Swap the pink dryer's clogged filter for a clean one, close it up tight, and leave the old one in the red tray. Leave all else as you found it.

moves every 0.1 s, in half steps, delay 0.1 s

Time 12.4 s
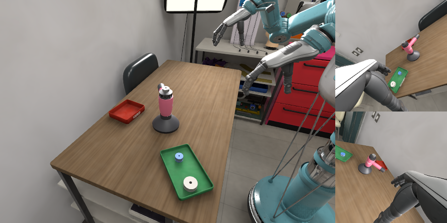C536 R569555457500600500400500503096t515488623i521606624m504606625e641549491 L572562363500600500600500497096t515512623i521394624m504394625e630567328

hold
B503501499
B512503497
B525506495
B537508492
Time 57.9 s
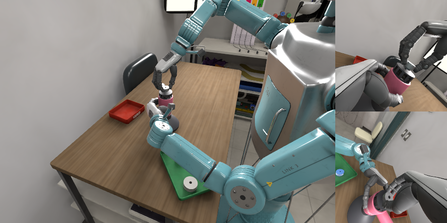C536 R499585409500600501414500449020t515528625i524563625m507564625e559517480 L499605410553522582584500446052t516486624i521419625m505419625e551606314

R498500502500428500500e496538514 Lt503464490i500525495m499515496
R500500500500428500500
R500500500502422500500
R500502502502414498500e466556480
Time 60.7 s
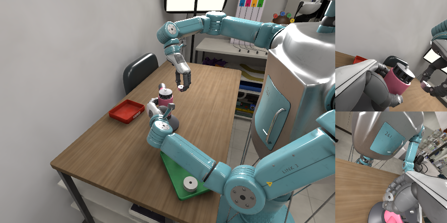C536 R517593422500600501543501410020t514528624i524563625m506563625e556540484 L499605410553522582584500446052t515486624i521419625m504419625e551606314

R526588520500554500500t501513497e554528548
R524588516500550500500e548528538
R520584512500544500500e542526530
R516578510498534502500e528526518
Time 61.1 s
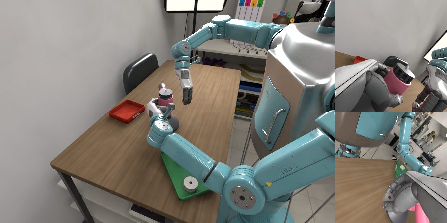C536 R522612426500600502506502400020t514528624i524563625m506563625e567546495 L499605410553522582584500446052t515486624i521419625m503419625e551606314

R510570508500522502500
R506560504500512500500t501511497i499496499m500494498
R502544502t501509498i500497499
R500532502m500495498
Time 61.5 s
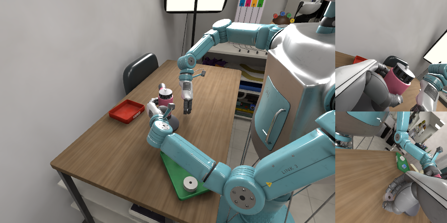C536 R525627427500600501491501400020t515528624i524563625m506564625e571551497 L499605410553522582584500446052t515486624i521419625m503419625e551606314

R500518500
R500510500
R498504500
hold
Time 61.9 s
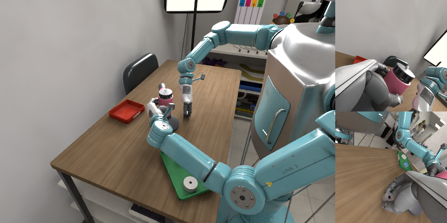C536 R524630427500600501491501400020t515528624i524563625m506564625e571554496 L499605410553522582584500446052t515486624i521419625m503419625e551606314

Rt501510497m500494498
Rt501512497i499496499m500493498
Rt500509498i499497499m500495498
R500500500t500502500i500499500m500499500
Rt500499500i500501500m500501500
Rt500499500i500502500m500502500
Rt500498500i500502500m500502500
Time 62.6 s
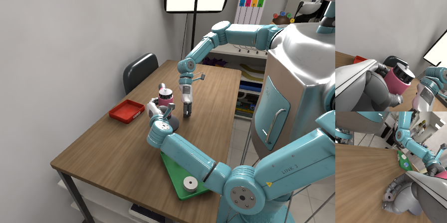C536 R524630427500600501491501400022t515526625i524563625m506564625e571554496 L499605410553522582584500446052t515486624i521419625m503419625e551606314

Rt500498500i500503500m500503500
R500496500t500494500i500507500m500506500
R500480500t500490500i500512500m500511500
R500462496500502500500t500486500i500516500m500515500
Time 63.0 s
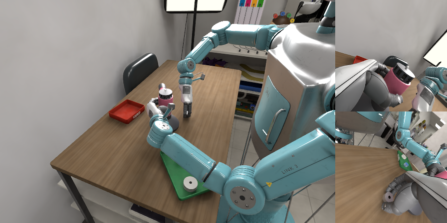C536 R524630427500600501491501400029t515524625i524567625m506568625e571554496 L499605410553522582584500446052t515486624i521419625m503419625e551606314

R496442488500504500500t500484500i500518500m500518500e500470502
R492426476500504500500t500485500i500516500m500516500e492460498
R486414458500506500500
R480408446500510500500
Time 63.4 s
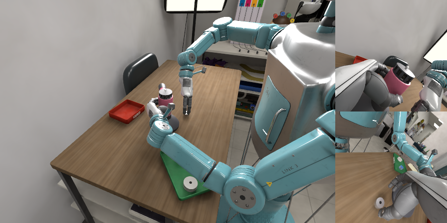C536 R523618425500600501489501401066t515507625i524588625m506587625e571548497 L499605410553522582584500446052t515486624i521419625m503419625e551606314

R474404440500514500500
R468406440500516500500e464450468
R456408448498518500500e464446462
R446414462498520500500
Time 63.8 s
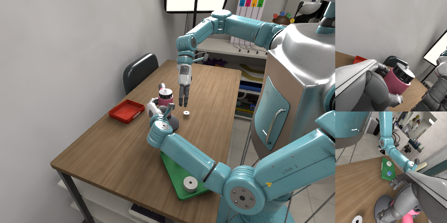C536 R518598413500600501480501402076t515501625i524592625m506592625e564538492 L499605410553522582584500446052t515486624i521419625m503419625e551606314

R436428480498520500500 Lt504464491i499525495m501516496
R432448496498520500500
R442474508500516500500
R458494512500510502500
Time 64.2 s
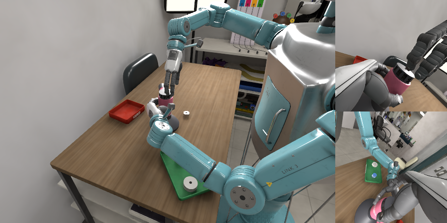C536 R505583408501600500466500406076t515501625i524592625m506592625e558531485 L499605410553522582584500446052t515486624i521419625m504419625e551606314

R476510510
R490514504
hold
R500504500
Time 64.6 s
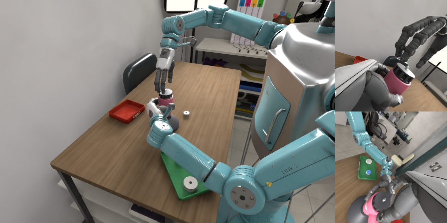C536 R499583409500600500461500408076t515501625i524592625m506592625e556532483 L499605410553522582584500446052t515486624i521419625m504420625e551606314

hold
hold
R502504500t501502500i499496500m500497500
R500510500t501503500i499494500m500495500
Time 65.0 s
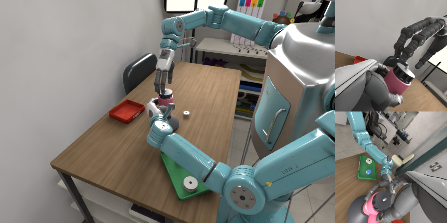C536 R499584409500600500462500408076t515501625i524592625m506592625e556532483 L499605410553522582584500446052t515486624i521419625m504420625e551606314

R500518500t500503500m500495500
R500524500t500503500i500495500m500495500e498502498
R500526500t500504500i500495500m500495500
R500522498500500500500i500495500m500495500
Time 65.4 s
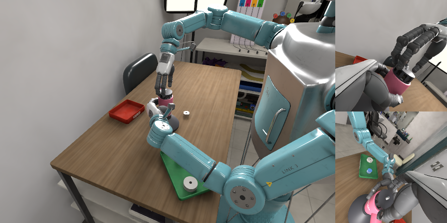C536 R499588409500600500462500408066t515505625i524585625m506586625e556533483 L499605410553522582584500446052t515486624i521419625m504420625e551606314

R500516500t500504500i500495500m500495500
R500508500t500503500i500495500m500495500
Rt500504500i500495500m500495500
Rt500504500i500495500m500495500
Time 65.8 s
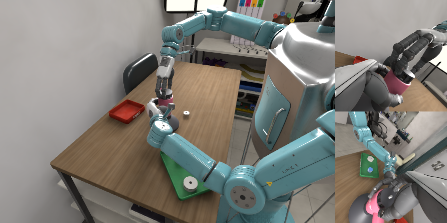C536 R499591409500600500462500408055t515509625i524579625m506580625e556534483 L499605410553522582584500446052t515486624i521419625m504420625e551606314

Rt500504500i500495500m500495500
Rt500504500i500495500m500495500
Rt500500499i501500500m501500500
R500498500t500505499i500498499m500498499
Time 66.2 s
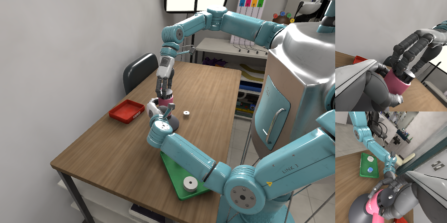C536 R499591409500600500462500408049t515511625i524575625m506575626e556534483 L499605410553522582584500446052t515486624i521419625m504420625e551606314

R500490500t501510499i500496499m500496499
R500482500t501514499i499494499m499494498
R500472500
R500464500t501514498i499492499m500492498
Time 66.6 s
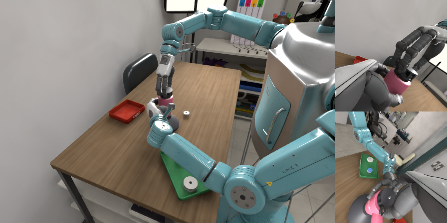C536 R499588409500600500462500408047t515513624i524575625m506575625e556533483 L499605410553522582584500446052t515486624i521419625m504420625e551606314

R500460500t501513499
R498460500
R500470500500500498500
R500478500
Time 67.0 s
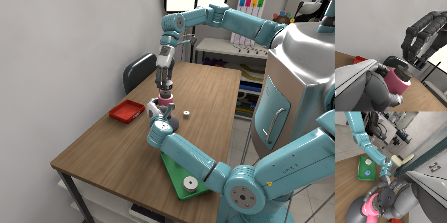C536 R499580409500600500461500408046t515513624i523574625m507574625e556530483 L499605410553522582584500446052t515486624i521419625m504420625e551606314

R500488500
hold
hold
R504500512500498500500
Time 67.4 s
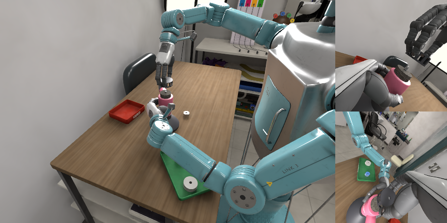C536 R499578409501600500462500408046t515513624i523574625m507574625e556529483 L499605410553522582584500446052t515486624i521419625m504420625e551606314

R512500528500496500500e518500520
R522504552500492500500e532504534
R531514572500490500500
R537530584500486500500
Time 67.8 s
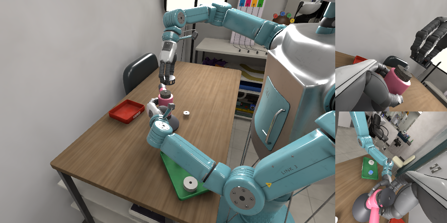C536 R502578417500600500465500406046t515513624i523574625m507574625e560530487 L499605410553522582584500446052t515487624i521419625m504420625e551606314

R541554588500482500500
R535574582500482500500
R531590574500482500500e540540530
R524600566500484500500e526538518
